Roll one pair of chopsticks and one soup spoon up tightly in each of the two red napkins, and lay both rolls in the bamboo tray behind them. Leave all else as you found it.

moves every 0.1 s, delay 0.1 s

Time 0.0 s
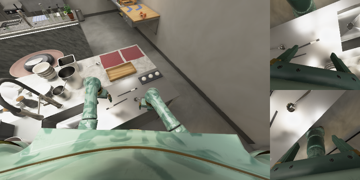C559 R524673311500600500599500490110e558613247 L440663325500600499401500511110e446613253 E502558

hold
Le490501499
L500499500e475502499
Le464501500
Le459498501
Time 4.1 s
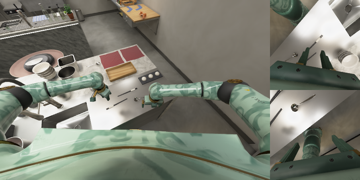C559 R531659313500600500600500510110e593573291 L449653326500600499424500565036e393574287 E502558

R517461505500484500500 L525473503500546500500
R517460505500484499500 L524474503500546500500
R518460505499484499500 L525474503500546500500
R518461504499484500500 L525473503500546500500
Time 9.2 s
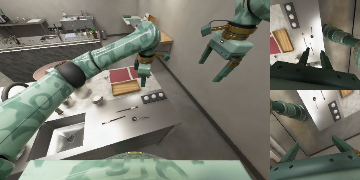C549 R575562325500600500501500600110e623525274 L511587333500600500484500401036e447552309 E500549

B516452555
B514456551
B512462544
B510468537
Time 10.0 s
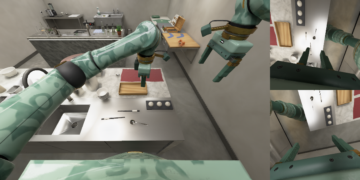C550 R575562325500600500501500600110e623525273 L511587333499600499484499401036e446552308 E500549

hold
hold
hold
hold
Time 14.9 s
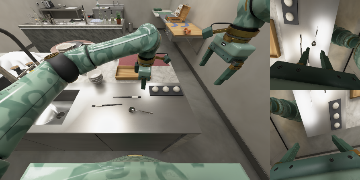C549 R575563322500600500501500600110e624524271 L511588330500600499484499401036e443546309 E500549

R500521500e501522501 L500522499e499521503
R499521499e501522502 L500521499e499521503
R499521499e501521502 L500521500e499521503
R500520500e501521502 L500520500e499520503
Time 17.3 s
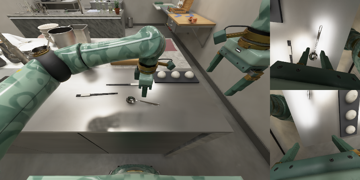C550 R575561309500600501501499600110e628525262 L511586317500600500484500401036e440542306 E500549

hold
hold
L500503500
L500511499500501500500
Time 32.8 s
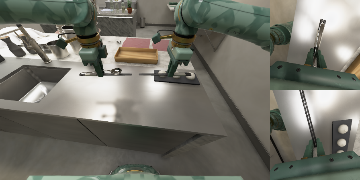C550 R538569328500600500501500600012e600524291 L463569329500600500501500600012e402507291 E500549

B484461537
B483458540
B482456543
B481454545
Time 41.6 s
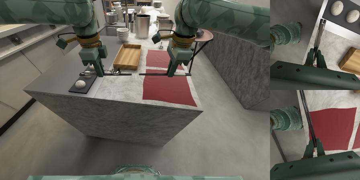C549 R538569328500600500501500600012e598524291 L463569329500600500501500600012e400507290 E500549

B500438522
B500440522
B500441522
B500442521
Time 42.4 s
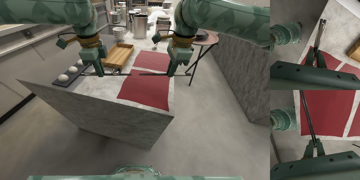C549 R538569328500600500501500600012e601524291 L463569329500600500501500600012e403507289 E500549

B500450518
B500452517
B500454517
B500456516
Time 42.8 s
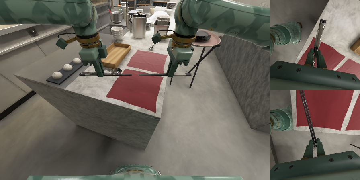C550 R538569328500600500501500600012e599524291 L463569329500600500501500600012e401507290 E500549

B500458515
B499460514
B499462514
B500465513
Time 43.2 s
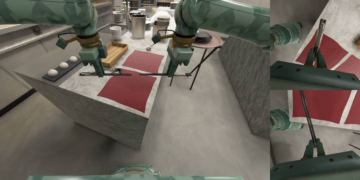C550 R538569328500600500501500600012e599524291 L463569329500600500501500600012e401507290 E500549

B500467512
B500469511
B500472510
B500474510
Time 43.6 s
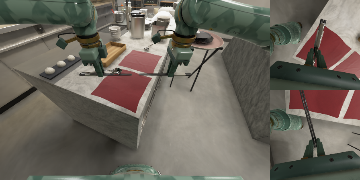C550 R538569328500600500501500600012e599524291 L463569329500600500501500600012e401507289 E500549

B499476509
B499479507
B500482506
B500484506
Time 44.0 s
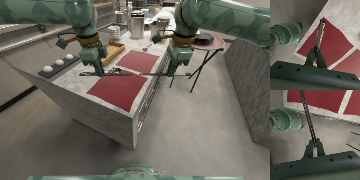C549 R538569328500600500501500600012e600524292 L463569329500600500501500600012e402507289 E500549

B500487505
B500490504
B500492503
B500494502
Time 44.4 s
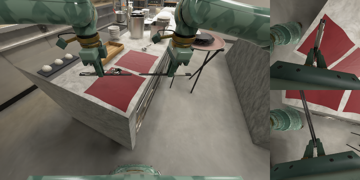C550 R538569328500600500501500600012e601524291 L463569329500600500501500600012e403507289 E500549

hold
hold
hold
hold
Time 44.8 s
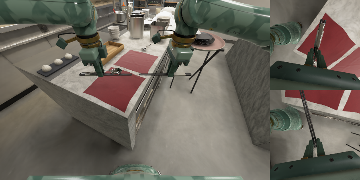C550 R538569328500600500501500600012e601524291 L463569329500600500501500600012e403507289 E500549

B501498502
B503495505
B504491508
B506488511
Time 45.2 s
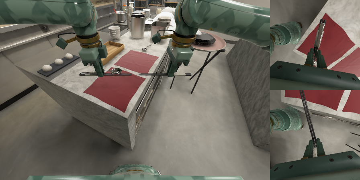C549 R538569328500600500501500600012e601524291 L463569329500600500501500600012e403507289 E500549

B508485514
B510481517
B511478520
B513475523
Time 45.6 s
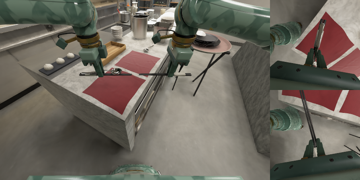C550 R538569328500600500501500600012e601524291 L463569329500600500501500600012e403507289 E500549

B515472526
B516469528
B517467530
B519464533
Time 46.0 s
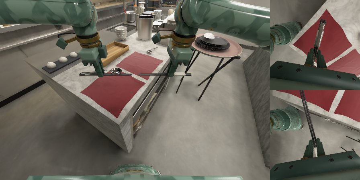C550 R538569328500600500501500600012e601524291 L463569329500600500501500600012e403507289 E500549

B521462535
B522460538
B523457540
B524455541
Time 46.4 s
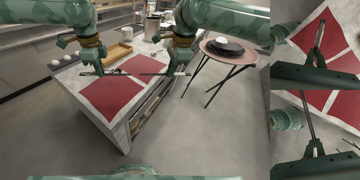C550 R538569328500600500501500600012e600524289 L463569329500600500501500600012e401507289 E500549

B525454542
B526453544
B527451546
B527450546
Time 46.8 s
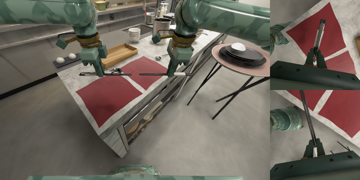C549 R538569328500600500501500600012e601524291 L463569329500600500501500600012e403507289 E500549

B527449547
B528449548
B529448548
B529448548
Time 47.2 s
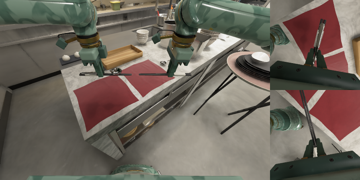C549 R538569328500600500501500600012e599524289 L463569329500600500501500600012e401507290 E500549

B529447549
B529448549
B528449548
B528449547
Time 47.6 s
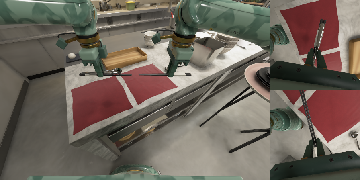C550 R538569328500600500501500600012e600524291 L463569329500600500501500600012e402507289 E500549

B528449547
B527451546
B526452544
B525453543
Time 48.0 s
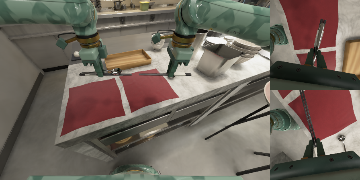C550 R538569328500600500501500600012e599524288 L463569329500600500501500600012e401507289 E500549

B524455542
B523457540
B522459538
B521461536
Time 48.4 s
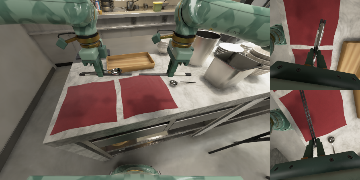C550 R538569328500600500501500600012e600524291 L463569329500600500501500600012e402507289 E500549

B520464533
B518466531
B516468529
B515471527
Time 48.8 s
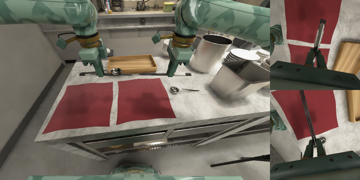C550 R538569328500600500501500600012e600524289 L463569329500600500501500600012e402507289 E500549

B514474524
B512478521
B510481518
B508483515
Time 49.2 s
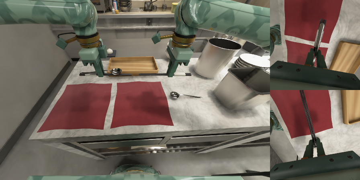C550 R538569328500600500501500600012e600524290 L463569329500600500501500600012e402507289 E500549

B507486512
B505490509
B503494505
hold
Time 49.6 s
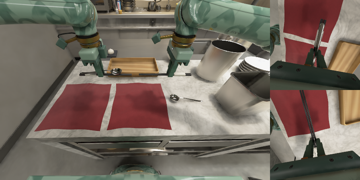C550 R538569328500600500501500600012e600524291 L463569329500600500501500600012e402507289 E500549

hold
hold
hold
R487501499 L481501498
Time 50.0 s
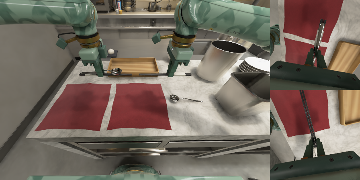C550 R538569328500600500501500600012e601524291 L463569329500600500501500600012e403507289 E500549

R474502498 L462502497
R467502497 L452502496
R467501497 L452502496
R470502498 L454502497
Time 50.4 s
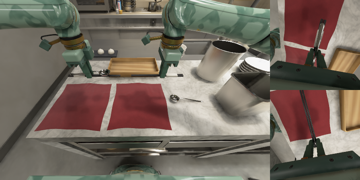C550 R527570327501600500501500600012e592523296 L446570328501600501501499600012e390512281 E500549

R470502498500501501500 L455502497
R469502497 L454502497
R470502498 L456502496
R482501498 L473501497
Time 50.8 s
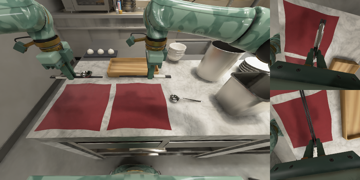C550 R515571327500600500502500600012e584522299 L429571327501600500501500600012e381516274 E500549

R494500499 L491500499
L501499500500501501500
hold
hold
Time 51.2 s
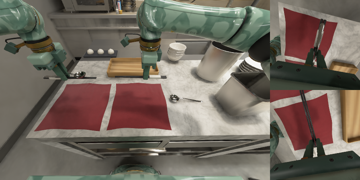C550 R512571327500600500502500600012e579522300 L424571327500600500502500600012e377518271 E500549

hold
hold
L501499500
R500499500 L500499500
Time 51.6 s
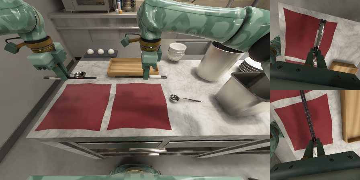C550 R512571327500600500502500600012e580522300 L424571327500600500502500600012e377518271 E500549

hold
hold
L500499500
hold
R499510499 L500510499
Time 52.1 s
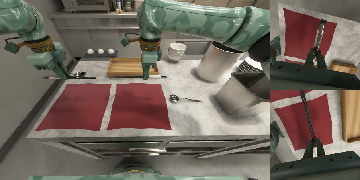C550 R512571327500600500502500600012e579522300 L424571327500600500502500600012e377518271 E500549

R499529499 L500528497
R499543498 L500542497e496515501
R500547499 L499547497e497518503
R500544499 L499544497
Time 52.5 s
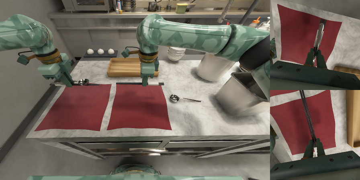C550 R511584326500600500502500600012e580529301 L424584326500600500502500600012e377522271 E500549

R499538498 L500538496
R499531498501501500500 L500530497
R500522499 L500521499
R500516499500500500500 L500516500
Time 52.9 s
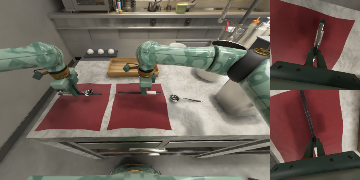C550 R511600326500600500503500600012e580540302 L424600325500600500502500600012e376529273 E500549

R500514499 L500514500
R500512500 L500511499
R500507500 L500506499
Re499506500 L501503499
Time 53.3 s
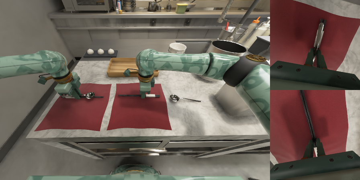C550 R511605326500600500502500600012e580545302 L423606325500600500502500600012e376532273 E500549

R501500499
R501500499 L500499500
hold
hold
R500499499500500500510 L500499499500500500510
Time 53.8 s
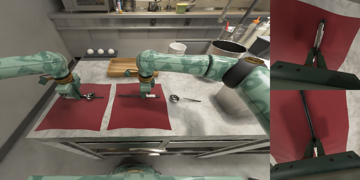C550 R511606326500600500502500600012e580546302 L424606325500600500502500600012e376532273 E500549

R500499499500500500508 L500499499500500500508
hold
R500500500 L500500500
R500500500500500500508 L500500500500500500508
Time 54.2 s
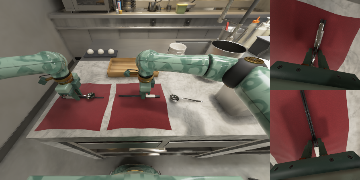C550 R511605326500600500502500600020e580546302 L424606325500600500502500600020e376532273 E500549

hold
hold
hold
R500493499 L500493499
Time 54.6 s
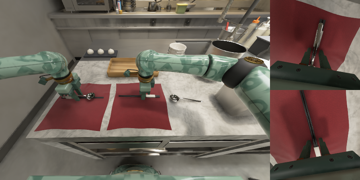C550 R511606326500600500502500600028e580546302 L423606325500600500502500600028e376533273 E500549

R500480499 L500480499
R504473499 L504473501
R512474498 L511475504
R525481497500502500508 L522484510
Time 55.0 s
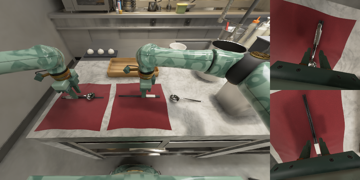C549 R512599326500600500502500600028e581541302 L424599325500600500502500600028e376530273 E500549

R540489496500503500500 L535493517
R549495495500503500500 L544498521500499500500e532490533
R552497495500503500500 L547500522
R552497494500503499500 L546500522
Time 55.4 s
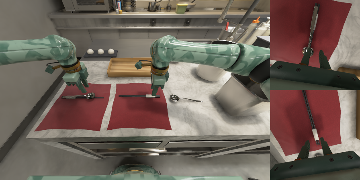C550 R529594324499600501506499600036e599538294 L440595333500600500501500600028e389525286 E500549

R552496494499503499500 L546500522
R552496494499503500500 L547500523500499500500
R553497494500503500500 L547501522
R553497494500503499500 L547500522501499499500
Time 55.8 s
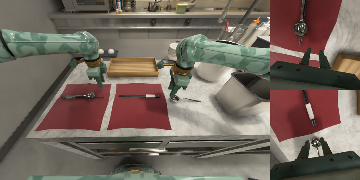C550 R551592322499600500511500599036e616538282 L459596342499600499500501600028e408525298 E500549

R552497494499503499500 L546500522
R540497495 L535500518
R520499497500501500500 L518500509
R504499499
